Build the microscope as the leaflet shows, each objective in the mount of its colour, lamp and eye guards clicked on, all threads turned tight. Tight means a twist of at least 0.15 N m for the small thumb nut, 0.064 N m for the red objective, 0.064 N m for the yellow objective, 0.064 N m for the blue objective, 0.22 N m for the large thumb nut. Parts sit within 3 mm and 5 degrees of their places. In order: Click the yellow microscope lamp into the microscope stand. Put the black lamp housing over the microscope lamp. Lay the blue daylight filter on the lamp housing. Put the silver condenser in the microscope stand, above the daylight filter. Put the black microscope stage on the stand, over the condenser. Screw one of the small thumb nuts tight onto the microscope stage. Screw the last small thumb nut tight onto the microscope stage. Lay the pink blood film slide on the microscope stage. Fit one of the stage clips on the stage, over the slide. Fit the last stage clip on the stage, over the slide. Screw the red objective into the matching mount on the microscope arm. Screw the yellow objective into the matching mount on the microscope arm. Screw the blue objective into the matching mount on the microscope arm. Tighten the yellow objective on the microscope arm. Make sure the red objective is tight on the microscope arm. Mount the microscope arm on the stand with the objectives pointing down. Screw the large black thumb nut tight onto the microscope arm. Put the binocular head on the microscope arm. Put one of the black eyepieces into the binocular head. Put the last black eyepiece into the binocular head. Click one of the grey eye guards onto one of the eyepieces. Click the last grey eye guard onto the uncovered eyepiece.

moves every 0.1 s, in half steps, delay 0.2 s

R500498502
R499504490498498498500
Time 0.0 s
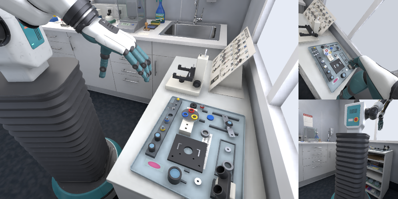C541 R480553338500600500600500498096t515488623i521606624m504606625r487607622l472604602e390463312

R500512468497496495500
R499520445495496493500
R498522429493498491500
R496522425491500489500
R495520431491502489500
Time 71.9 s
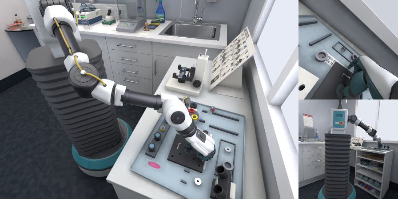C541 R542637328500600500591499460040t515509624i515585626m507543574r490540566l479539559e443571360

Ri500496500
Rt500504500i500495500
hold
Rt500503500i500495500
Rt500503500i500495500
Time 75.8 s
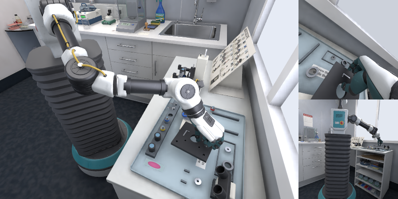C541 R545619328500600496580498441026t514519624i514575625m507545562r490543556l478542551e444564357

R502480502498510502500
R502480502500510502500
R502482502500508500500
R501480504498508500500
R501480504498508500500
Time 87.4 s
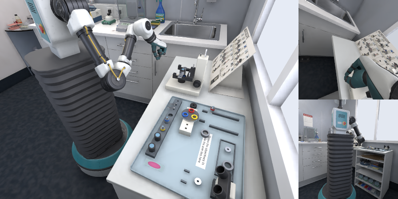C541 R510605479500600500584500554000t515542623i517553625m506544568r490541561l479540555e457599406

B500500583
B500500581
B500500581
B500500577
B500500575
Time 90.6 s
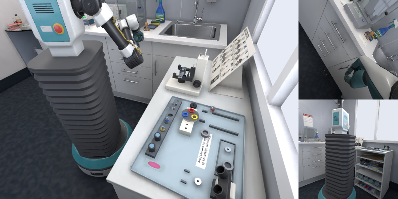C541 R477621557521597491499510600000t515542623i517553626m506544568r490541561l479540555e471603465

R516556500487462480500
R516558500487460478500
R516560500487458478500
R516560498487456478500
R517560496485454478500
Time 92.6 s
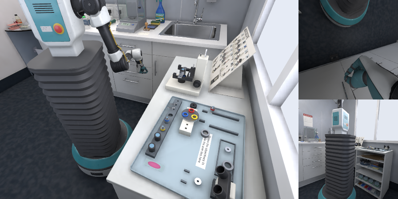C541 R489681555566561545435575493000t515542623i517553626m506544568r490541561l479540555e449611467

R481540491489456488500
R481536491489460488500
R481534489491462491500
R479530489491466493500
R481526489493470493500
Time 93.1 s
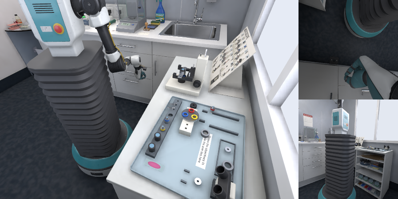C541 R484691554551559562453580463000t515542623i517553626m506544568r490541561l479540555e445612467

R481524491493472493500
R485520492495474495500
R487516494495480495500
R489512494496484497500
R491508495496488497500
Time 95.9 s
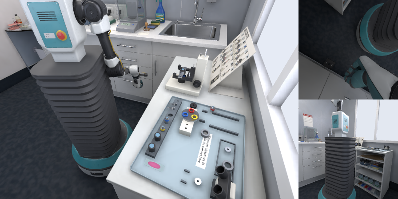C541 R478712550533562571474578444000t515542623i517553626m506544568r490541561l479540555e442623468

R498546500e502546502
R498542500e502546498
R500540500e504546499
R500540500i501498499e504546499
R500540500e504546499
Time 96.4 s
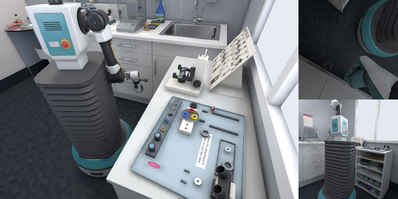C541 R478725550533562571474578444000t515542623i517553626m506544568r490541561l479540555e442635468

R498540498e503546496
R498542498e502546498
R498540498e502546498
R500542500500500500500e504546501
R500542498e504546499
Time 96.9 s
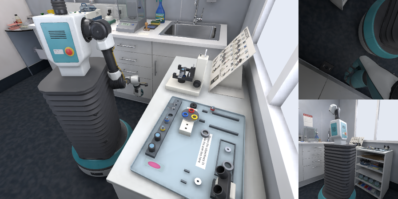C541 R478736550533562571474578444000t515542623i518554625m506544568r490541561l479540555e442647468

R500540500e504546499
R498538500e503546496
R498538498e503546496
R500544498i500497499e502546498
R500542498e504546501
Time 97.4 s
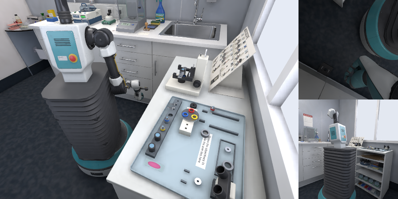C541 R478747550533562571474578443000t515542623i518554625m506544568r490541561l479540555e442659467

R500540500e504546499
R498538500e505546497
R498540498e505548497
R498540498e505548497
R500538498e505548497
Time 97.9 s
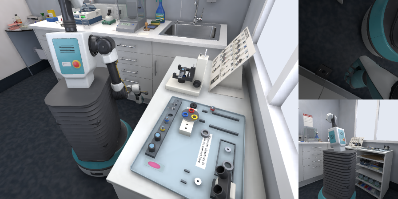C541 R478759549533562571474578443000t515542623i517554625m506544568r490541561l479540555e443670466

R500540500e504548499
R500542500e504548499
R498540500500500500500e504548499
R498540498e505548497
R498538500e505548497
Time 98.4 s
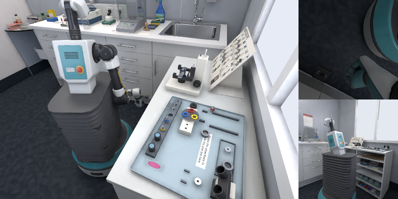C541 R478770549533563571474578443000t515542623i517554625m506544568r490541561l479540555e444683466

R500538500e505548497
R500538500e506548497
R500540500e506548497
R500538502e506548497
R499536504e506548499
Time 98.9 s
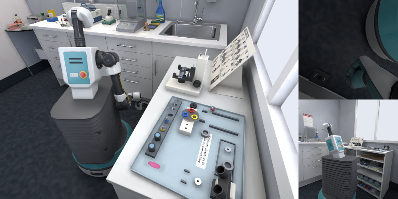C541 R478781549533563570474578443000t515542623i517554625m506544568r490541561l479540555e445695464

R500534502e506548497
R500532502e507548493
R500524502e509542493
R499514504502500500500e507528495
R500506502e502514498
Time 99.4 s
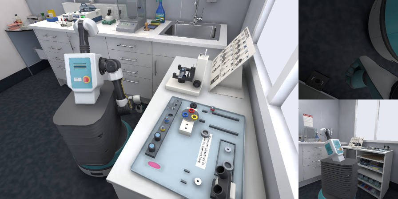C541 R478790550533563571474578443000t515542623i517554625m506544568r490541561l479540555e447707463

R500500502502500498500
hold
hold
Rt500504499
hold
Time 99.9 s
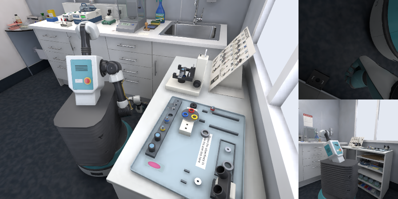C541 R478791551533561571474579444000t515542623i517554625m506544568r490541561l479540555e447709463

hold
Rt499486500i503509501m500498505
Rm500502509
Rt500488501i502518504m499502509
Ri501518503m499503510
Ri501518501m499504509
Ri501509500m500505509
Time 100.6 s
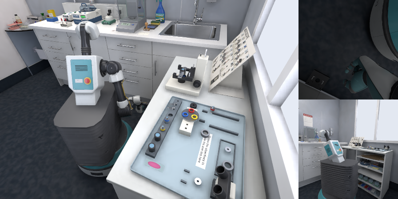C541 R478791551533562571474579444015t514529624i520573629m505545579r490541561l479540555e447709463

Ri501508500m500506509
Ri501508500m500506509
Ri501508499m500507509
Ri500508499m500508509
Ri500508499m500509508
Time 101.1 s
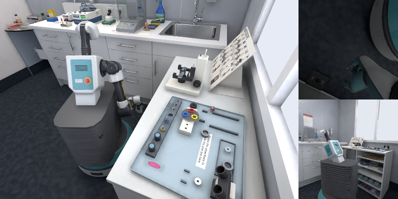C541 R478791551533562571474579444025t514529624i521583629m505554594r490541561l479540555e447709463

Ri500508499m500510508
Ri501508499m500511507
R503504490500502500500
R508518473500506502500i500505499m500508504
R514532454498510502500i500505499m500509504
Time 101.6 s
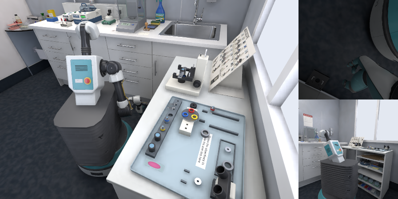C541 R478791550534562571474579444038t514529624i522593628m505569606r490541561l479540555e447709463

R520542440498514502500i500505499m500509504
R526550431496516501500i501505499m500509503
R526552429495516503500i501505499m499509503
R524552431497516504500i500505498m499510502
R524550431498516502500i500505498m500510502
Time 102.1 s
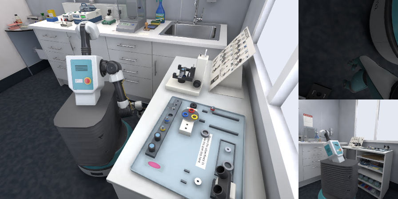C541 R484803535540564565466577446048t514529624i523600626m505582612r490541561l479540555e449706459

R524548431496516501500i500506498m500510501
R522544438496514501500i501510496m500510501
R517536448498512502500i501508497m500510500
R511524463498508502500i501507497m500509500
R507512479i500507496m500506501
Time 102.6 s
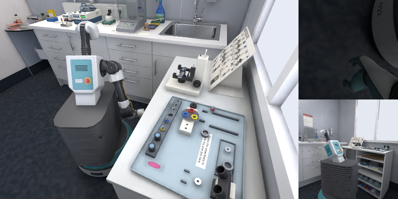C541 R490815519547566558458575449062t514529624i523611622m504598614r490541561l479540555e451706459

R503504492500502500500m500504501
Ri500505497m500504501
Rm500504501
hold
Ri501505497m500503501 B500499501
Rm500503501 B504495506
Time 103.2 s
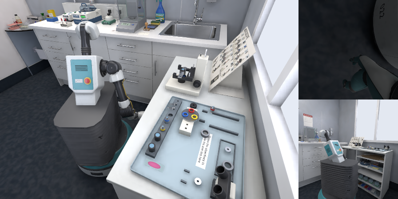C541 R491818516548567557456574450069t514529624i523616620m504608616r490541561l479540555e451706460

Rm500503501 B511486514
Ri500505497m500503501 B519475524
Rm500503501 B525465533
Ri500505497m500504501 B531458541
Ri500505497m500504500 B536453546
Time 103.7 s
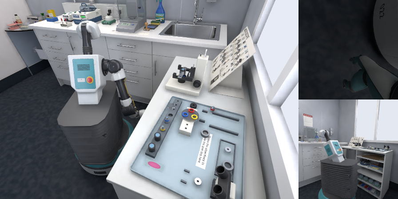C541 R495817527545567559459574447072t514529624i524618619m504612617r490541561l479540555e461706471

Rm500504500 B538451548
Ri501505497m500504500 B539449550
Ri501505497m500503500 B538451549
Ri501504497m500503500 B536454546
Ri500504497m500503500 B530461539
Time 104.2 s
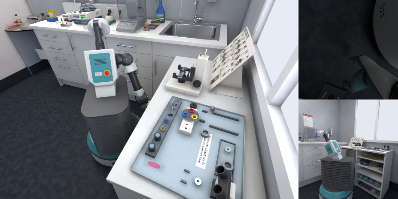C541 R509818565534567566469574441078t514529624i524623615m504619618r490541561l479540555e485706504

Ri500504497m500503500 B524468532
Rm500503500 B517477523
Ri500504497m500503500 B509487513
Ri500504497m500503500
Ri500504497m500503500
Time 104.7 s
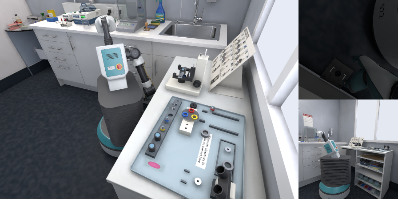C541 R513818592526567570476574437082t514529624i524627613m504624618r490541561l479540555e496706526

Ri501504497m500504500
Ri501504497m500504499
Ri501504497m500504499
Ri500504496m500504499
Ri500504497m500504499
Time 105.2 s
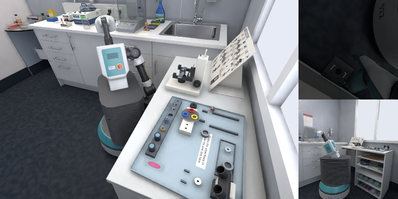C541 R513818593526567570476574437087t514529624i525632609m504629617r490541561l479540555e496706526

Ri500501499m500504499
Rm500504498
Ri500501499m500504498
Ri501504496m500504498
Rm500508494
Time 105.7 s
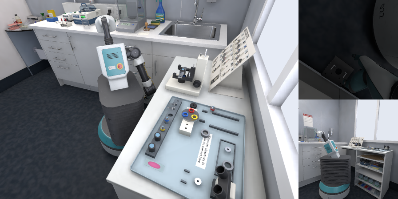C541 R513818593526567570476574437091t514529624i525634608m504636615r490541561l479540555e496706526

Ri501504496m500508494
Rm500507494
Ri501504496m500504497
Ri501504496m500503498
Ri501504496m500503498
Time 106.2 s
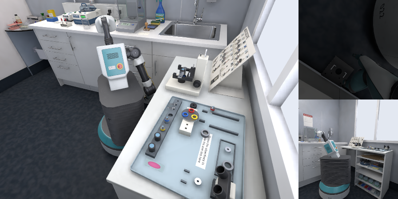C541 R513818593526567570476574437096t514529624i526637604m504646607r490541561l479540555e496706526

Ri500504496m500503498
Ri500503496m500503497
Ri500503496m500503497
hold
Ri500500499
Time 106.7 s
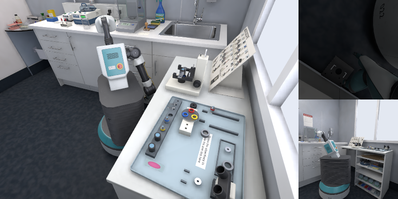C541 R513818593526567570476574437096t514529624i527643598m504651604r490541561l479540555e496706526

hold
hold
hold
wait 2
R502496498
hold
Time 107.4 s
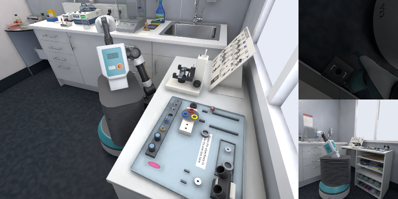C541 R513818593526567570476574437096t514529624i527643596m504653602r490541561l479540555e496706526

hold
hold
R507504507508500497500
R514512514517500492500
R517518521521502491500
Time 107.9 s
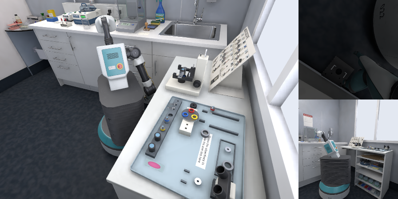C541 R514818593526565571477576439096t514529624i527643596m504653602r490541561l479540555e496706526

R517518523523502491500
R517514526519500493500
R513510526511500495500
R511504526506500497500
R507502519
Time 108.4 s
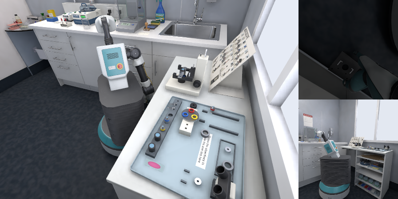C541 R519822600530552580482586452096t514529624i527643596m504653602r490541561l479540555e491710533

R505500511
hold
hold
hold
R502500500
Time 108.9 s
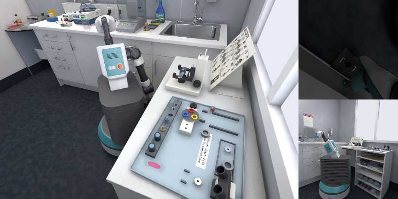C541 R520823603531550581482587453096t514529624i527643596m504653602r490541561l479540555e491711536

R504504501
R503502505
R501500506
R501498506
R503496506
Rm501501499
